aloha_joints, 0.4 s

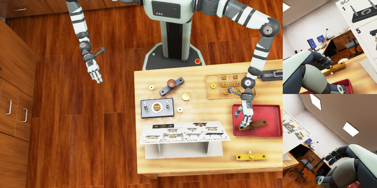R joints 124 79 10 112 -39 -8 -94, 501 -289 197, 58 46 -67, 61 29 74, 38, tips 12 14 104, 20 65 105, 5 65 105, -8 34 56. L joints 108 73 20 93 -27 22 -49, 551 466 103, 56 -21 -80, -77 -47 -42, 51, tips 12 -7 104, 20 -72 106, 5 -71 105, -8 -34 55. Torso joints 829. Base. Camera 974 224 1637, -29 -18 -94, -23 97 -11
[1.888, 1.272, 0.344, 1.622, -0.477, 0.386, -0.863, 0.64, 0.012, -0.007, 0.104, 0.020, -0.072, 0.106, 0.005, -0.071, 0.105, -0.008, -0.034, 0.055, 2.171, 1.381, 0.178, 1.949, -0.678, -0.145, -1.639, 0.47, 0.012, 0.014, 0.104, 0.020, 0.065, 0.105, 0.005, 0.065, 0.105, -0.008, 0.034, 0.056, 0.829, 0.000, 0.000, 0.000]

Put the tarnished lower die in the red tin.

[1.809, 1.226, 0.433, 1.800, -0.639, 0.487, -0.878, 0.64, 0.012, -0.007, 0.104, 0.020, -0.071, 0.105, 0.005, -0.071, 0.105, -0.008, -0.034, 0.055, 2.168, 1.381, 0.178, 1.949, -0.680, -0.145, -1.640, 0.47, 0.012, 0.014, 0.104, 0.020, 0.064, 0.105, 0.005, 0.065, 0.105, -0.008, 0.034, 0.056, 0.829, 0.000, 0.000, 0.000]
